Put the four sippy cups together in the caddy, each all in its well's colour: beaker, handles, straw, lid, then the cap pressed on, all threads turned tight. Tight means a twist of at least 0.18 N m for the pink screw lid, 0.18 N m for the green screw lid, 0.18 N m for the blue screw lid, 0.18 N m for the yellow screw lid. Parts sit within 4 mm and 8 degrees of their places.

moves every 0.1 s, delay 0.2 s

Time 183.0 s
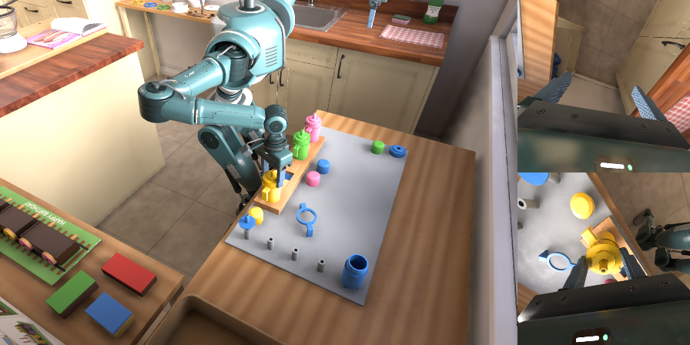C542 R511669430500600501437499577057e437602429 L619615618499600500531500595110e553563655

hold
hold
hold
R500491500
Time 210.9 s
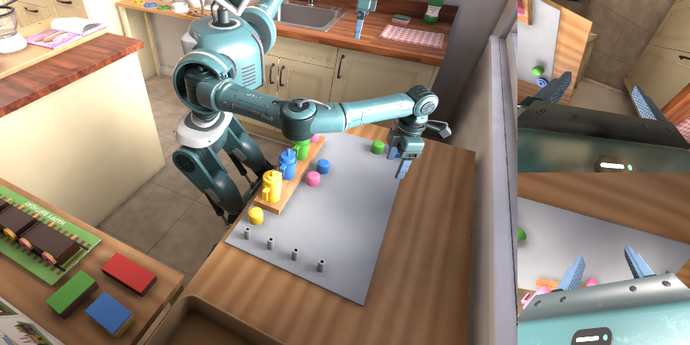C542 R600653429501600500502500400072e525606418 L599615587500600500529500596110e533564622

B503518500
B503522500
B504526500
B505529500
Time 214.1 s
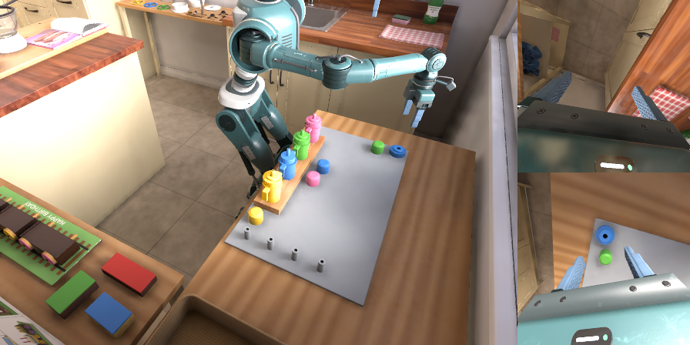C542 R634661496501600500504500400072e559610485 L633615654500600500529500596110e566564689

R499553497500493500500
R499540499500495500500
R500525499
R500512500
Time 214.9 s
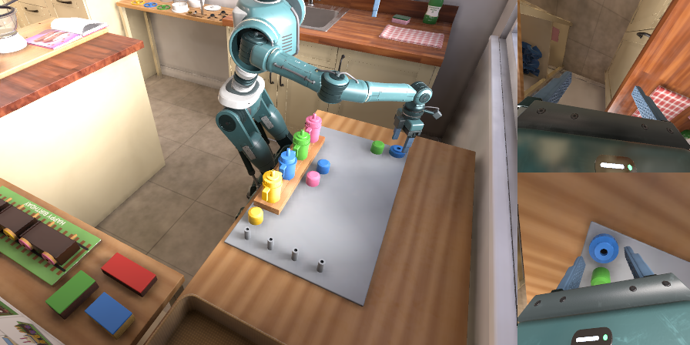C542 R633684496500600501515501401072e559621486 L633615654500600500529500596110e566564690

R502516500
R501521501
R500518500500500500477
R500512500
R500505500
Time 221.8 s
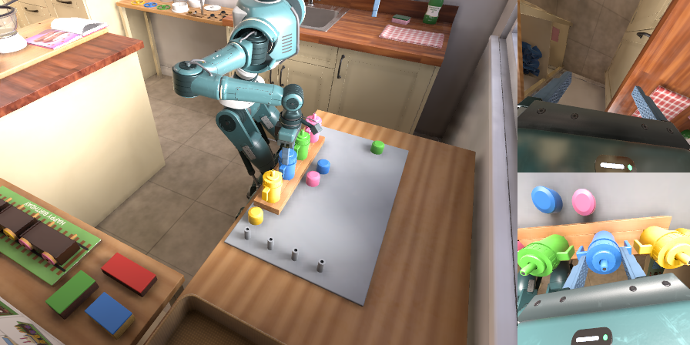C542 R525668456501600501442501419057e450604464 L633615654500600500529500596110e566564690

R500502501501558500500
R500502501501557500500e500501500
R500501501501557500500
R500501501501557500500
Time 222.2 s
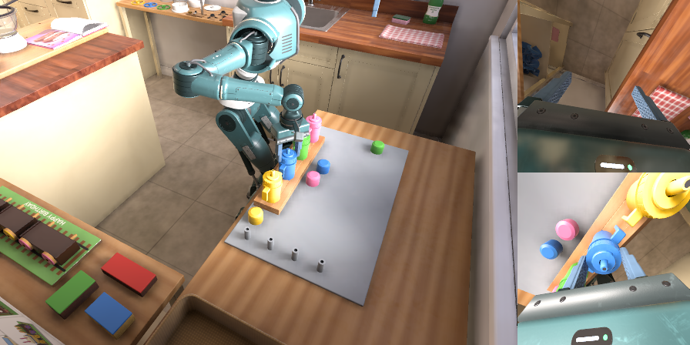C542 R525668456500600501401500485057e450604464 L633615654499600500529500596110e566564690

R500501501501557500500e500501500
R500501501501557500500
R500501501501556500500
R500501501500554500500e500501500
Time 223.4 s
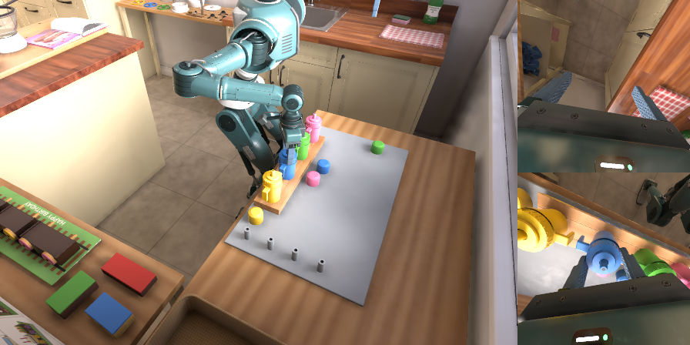C542 R525669456501600501484499599057e450605464 L633615654500600500529500596110e566564689

hold
hold
R500500500500493500500
R500500500500479500500
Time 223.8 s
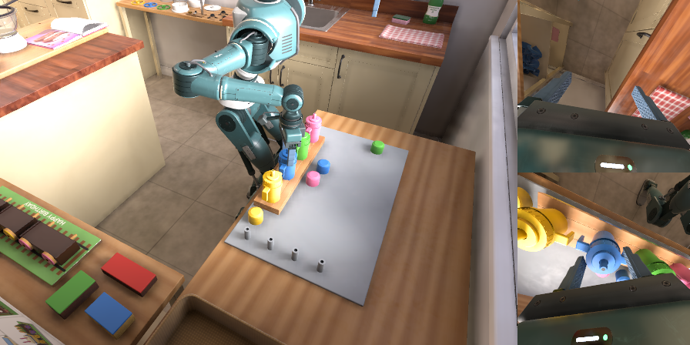C542 R525669456500600501484499599068e450605464 L633615654499600500529500596110e566564689

R500500500500464500500e499501500
R500500500500453500500
R500500500500448500500
R500500500500445500500e499501500
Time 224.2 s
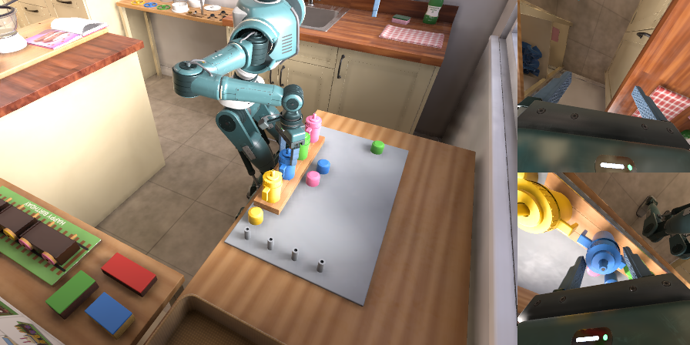C542 R525669456500600501442499582068e450605464 L633615654500600500529500596110e566564689

R500500500500445499500
R500500500500445499500
R500500500500445500500e501502499
R500500500500445500500
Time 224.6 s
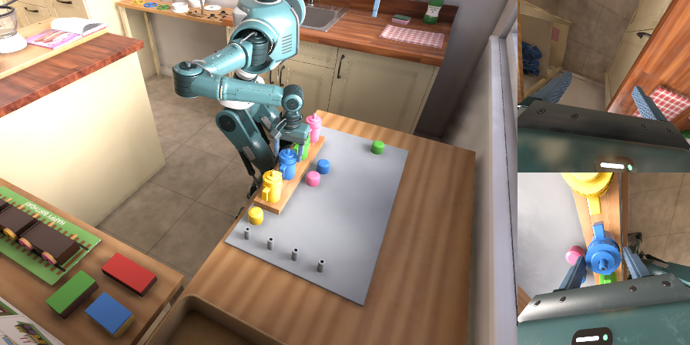C542 R525669456500600501400500508068e450604464 L633615654500600500529500596110e566564689

R501500499500444499500
R500500500500445500500
R500500500500445500500e501501499
R500500500500445500500
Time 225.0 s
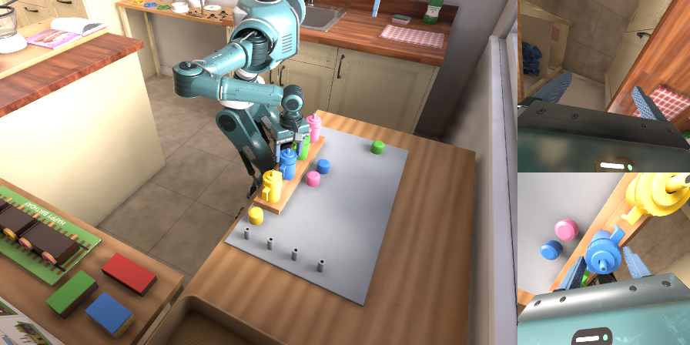C542 R525668456500600501419501442068e450604464 L633615654500600500529500596110e566564690

R500500500500445499500
R500500500500445499500e498501501
R500500500500445499500
R500500500500445500500
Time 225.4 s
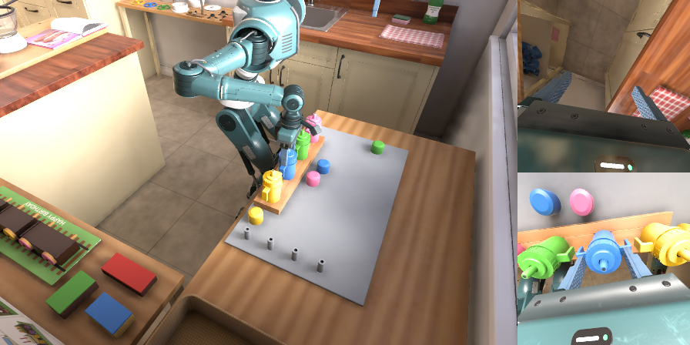C542 R525669456500600501483501401068e450604464 L633615654499600500529500596110e566564690

R500500500500445500500
R500500500500444500500e499500500
R500500500500444499500
R500500500500445499500
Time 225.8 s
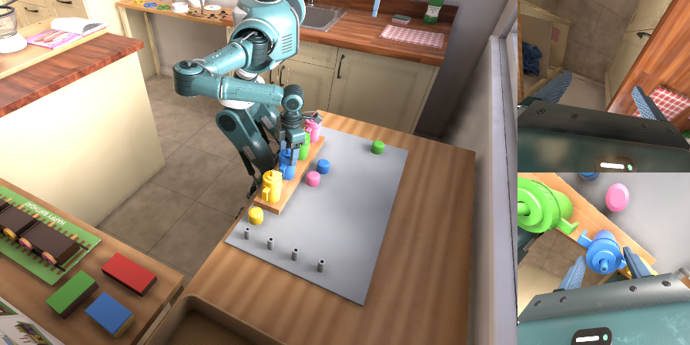C542 R525669456500600501558501419068e450604464 L633615654499600500529500596110e566564690

R500500500500445500500e499501500
R500500500500445500500
R500500500500450500500
R500500500500458500500
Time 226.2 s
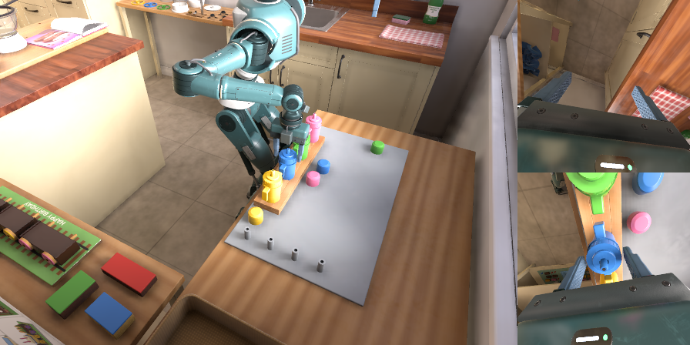C542 R525669456500600501599500484068e450604464 L633615654499600500529500596110e566565689

R500500500500471500500e499501500
hold
R500500500500497500500
hold
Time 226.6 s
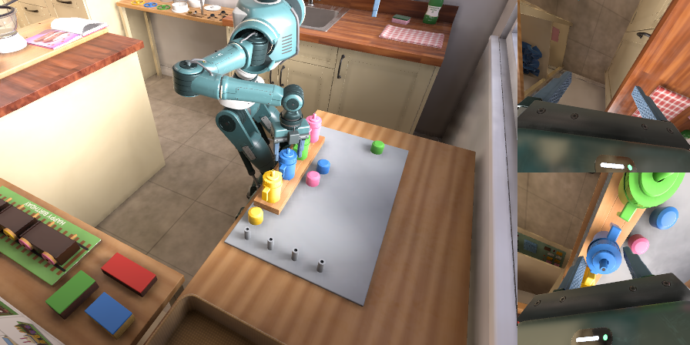C542 R525668456500600501596499527068e450604464 L633615654500600500529500596110e566564689

R500500500500500500481
hold
hold
hold
hold
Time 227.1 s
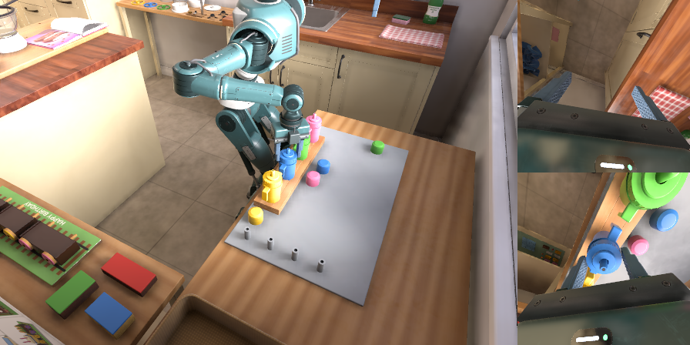C542 R525668456500600501596499527057e450604464 L633615654500600500529500596110e566564689

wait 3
R500501500
R500502500
R500503500500508500500
R500503500500521500500
R500503500500536500500
R500503500500547500500e499503500
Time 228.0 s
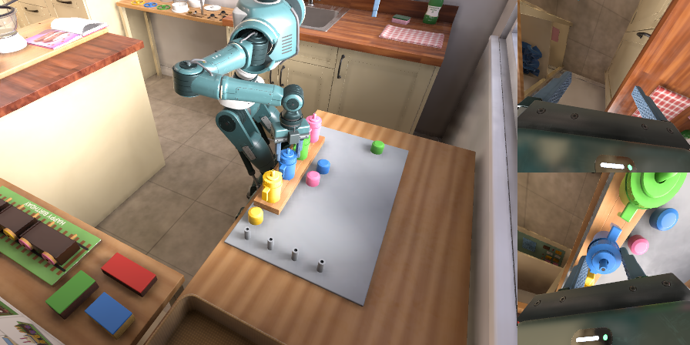C542 R525669456500600501598500519057e450604464 L633615654500600500529501596110e566564689

R500503500500553500500
R500503500500555500500
R499502500500556501500
R499502500500556501500e499501500
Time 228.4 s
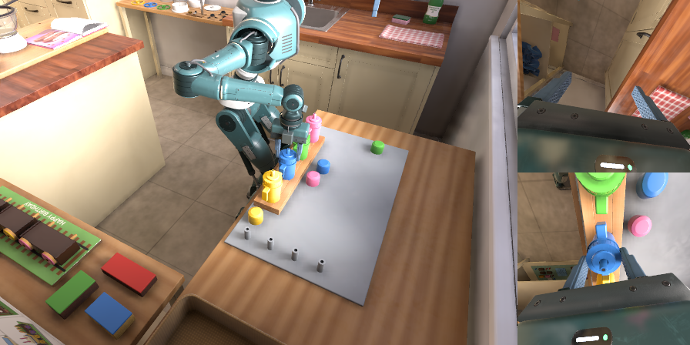C542 R525669456500600501589500455057e450604464 L633615654500600500529500596110e566564690

R499502500500556501500
R499502500500556501500
R499502500501556501500e499500500
R499502500501556501500
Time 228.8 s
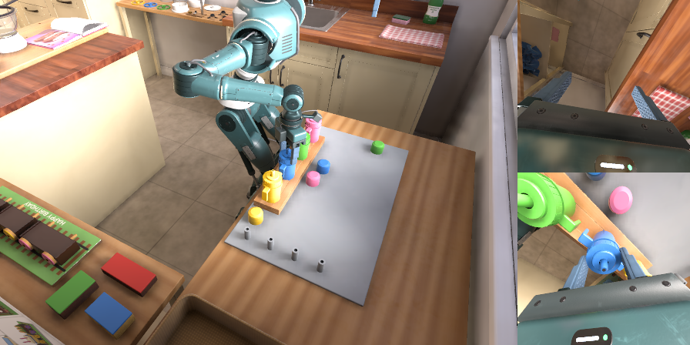C542 R525669456501600501531501405057e450604464 L633615654499600500529500596110e566564689

R499502501501556501500e499502500
R499502501500556501500
R499502501501556501500
R499502501501556501500e501501499
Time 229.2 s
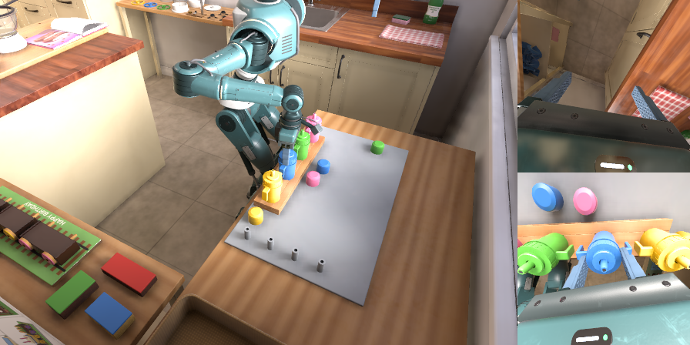C542 R525669456501600501454501411057e450605464 L633615654500600500529500596110e566564689

R499502501501555501500
R499502501501555501500
R499501501501556501500e501502499
R500501501501556501500
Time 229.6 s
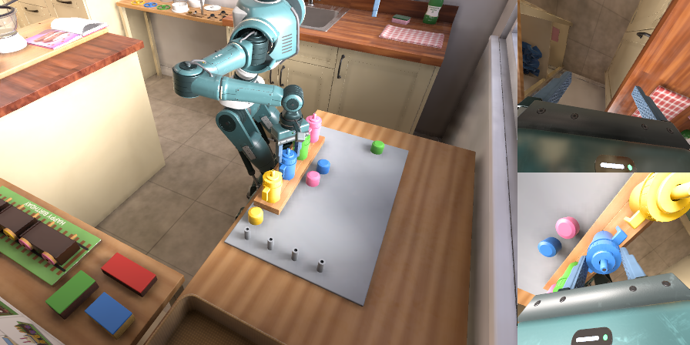C542 R525669456501600500405501470057e450604464 L633615654500600500529500596110e566564690

R500501501501556500500
R499501501501555500500
R499501501501551501500e499501500
R499501500501544501500
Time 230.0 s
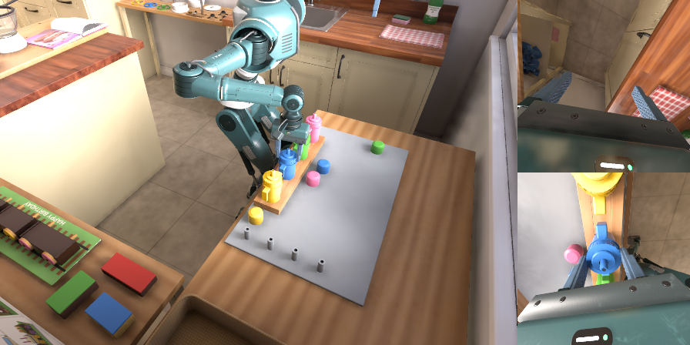C542 R525669456501600500411501546057e450604464 L633615654500600500529500596110e566564690

R499501500501531501500
R499501500500516500500
hold
R499500500500503501500
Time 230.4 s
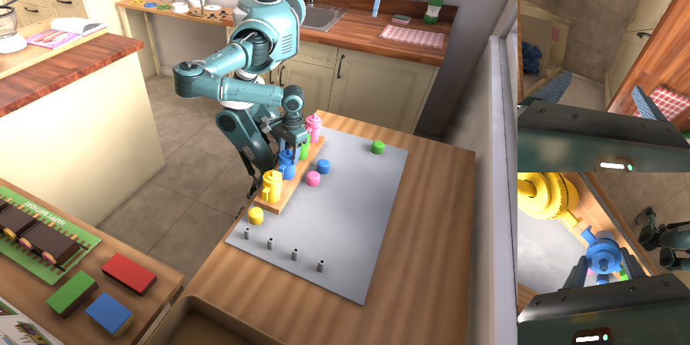C542 R525669456501600501445499583058e450605464 L633615654499600500529500596110e566564689

hold
hold
R499500500501502500515
hold
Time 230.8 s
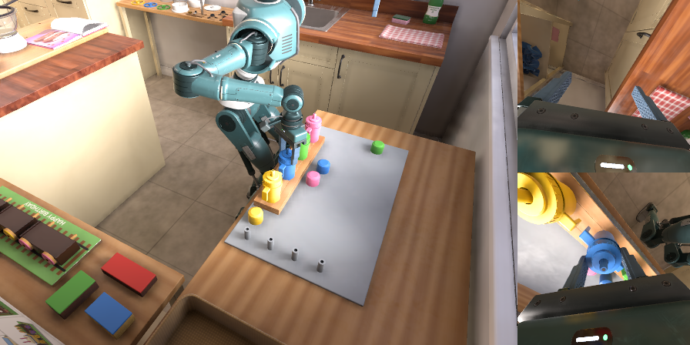C542 R525669456501600501446500584057e450605464 L633615654499600500529500596110e566564689

hold
hold
hold
hold
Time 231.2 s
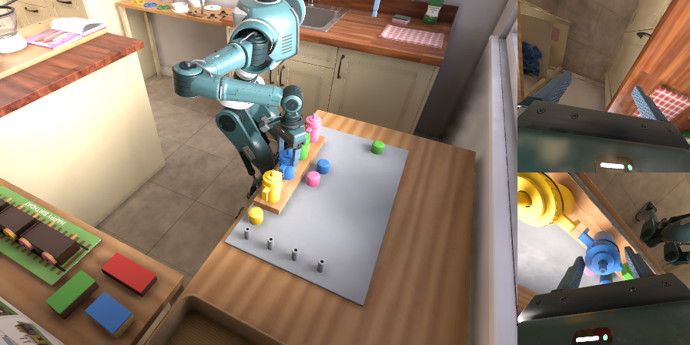C542 R525669456501600502448499585072e450605464 L633615654500600500529500596110e566564689

R500493500
R500484499500500500488
R498473495500499500500e496504502
R493468488500498500500
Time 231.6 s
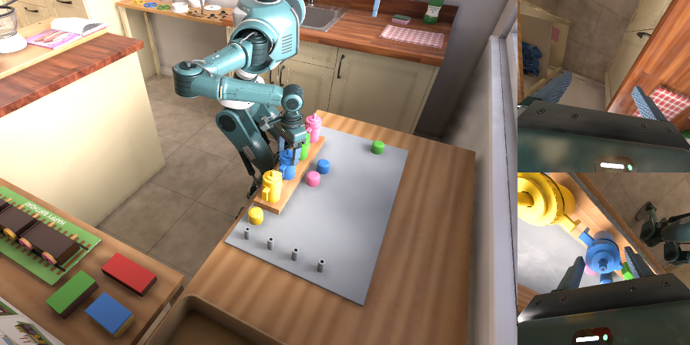C542 R525666456501600501448499585072e450605465 L633615654500600500529500596110e566564689

R484472473500495500500
R476482460500492500500
R472493451500489500500e490502507
R470501448499488500500e494502505
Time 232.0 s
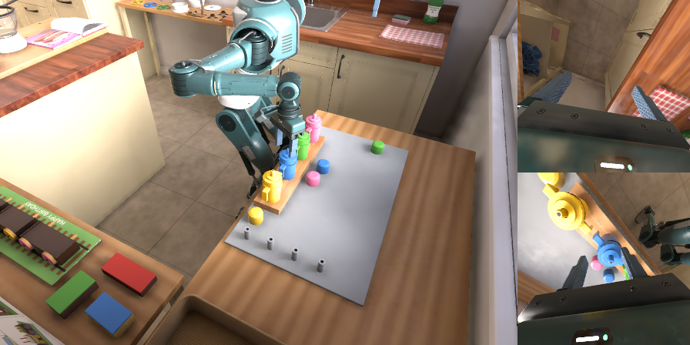C542 R519655446501600501442499582060e447605467 L633615654499600500529500596110e566564690

R470510448499488500500e497502502
R471517449499489501500
R474528454499489501500
R478538461499489500500
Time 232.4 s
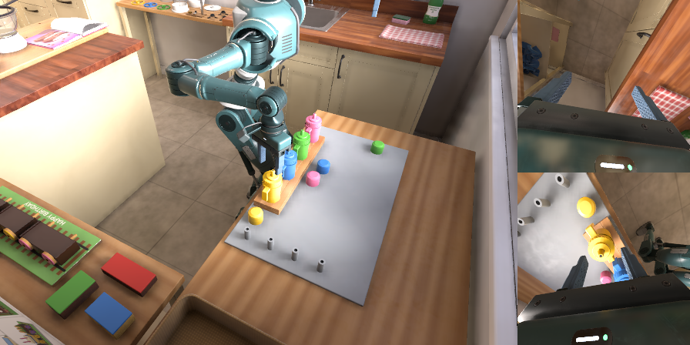C542 R507658425501600501430500571060e445606468 L633615654500600500529501596110e566564690

R484544472499490500500
R491545483499492500500e507504494
R496537492e506505495
R499524497
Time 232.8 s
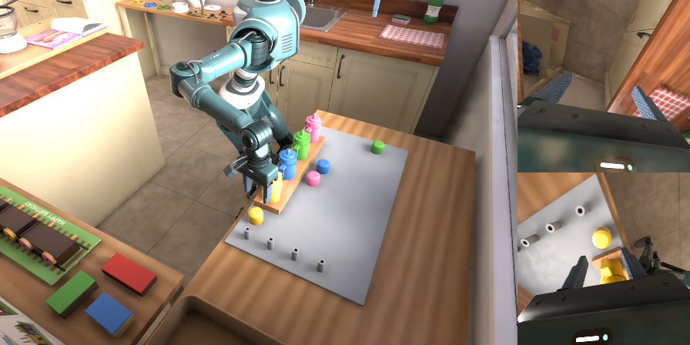C542 R500675412501600501420500561060e449606465 L633615654499600500529500596110e566564690

R499511499
hold
hold
hold
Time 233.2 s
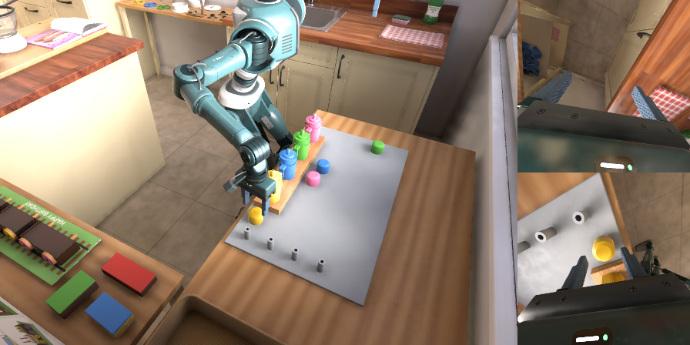C542 R500681411501600501420500560060e450607465 L633615654500600500529500596110e566564689

R501504500
R501510500499499501500
R500518500
R500523501
R500520500
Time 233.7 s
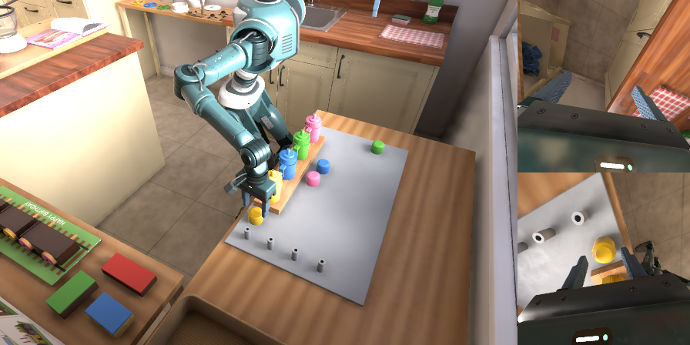C542 R500685411500600500419500559060e451607464 L633615654500600500529500596110e566564689

R500513500500500500476
R500506500
R500503500
hold
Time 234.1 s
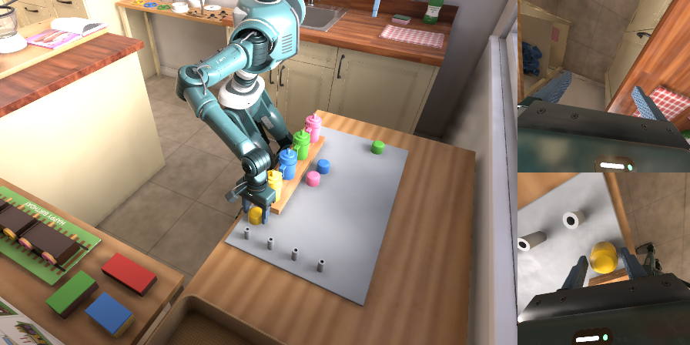C542 R500691412500600500419500559052e453607463 L633615654500600500529500596110e566564689

hold
hold
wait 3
R501492500
R501481500
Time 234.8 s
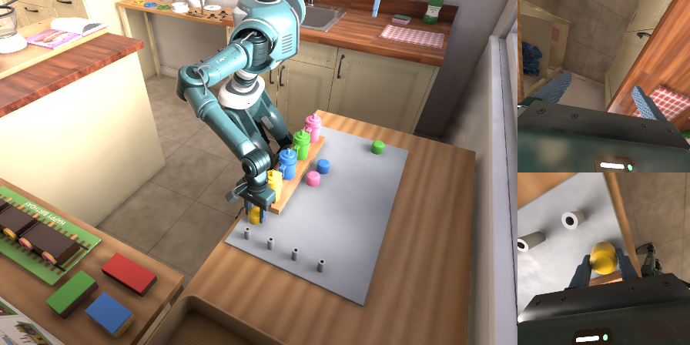C542 R500692412500600500419500559043e453607463 L633615654500600500529500596110e566564689

R500464501e490500506
R500450501e487501508
R500439501500497500500
R502438503500492500500
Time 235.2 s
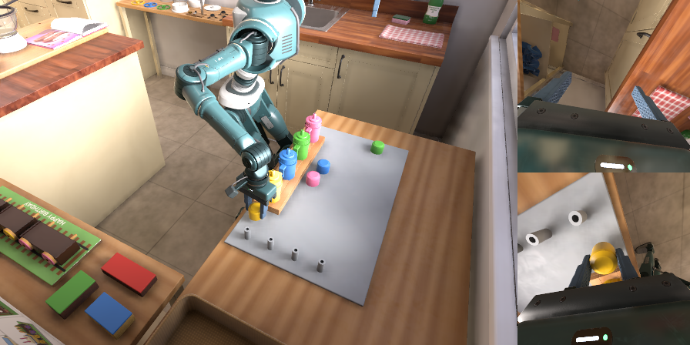C542 R500681412500600500419500559043e449607465 L633615654500600500529500596110e566564690

R510445513500476500500
R518456525501460500500e499500501
R524473535501453501500e500502500
R526488537500456501500e500501500
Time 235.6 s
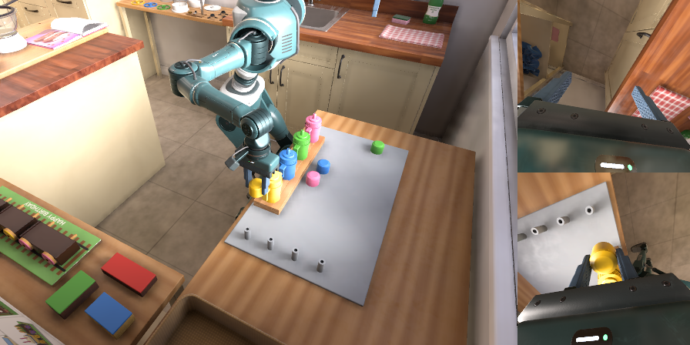C542 R504655417500600499405500531043e447605467 L633615654499600500529500596110e566564690

R520501529500471500500e500500500
R512507519501485499500
R506506509501494499500
hold
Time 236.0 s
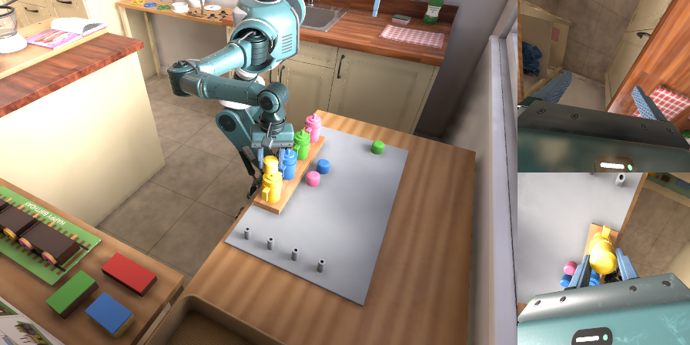C542 R511653428500600499401499488043e446606467 L633615654500600500529500596110e566564689

hold
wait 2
R500505500
R500509499
R500515499
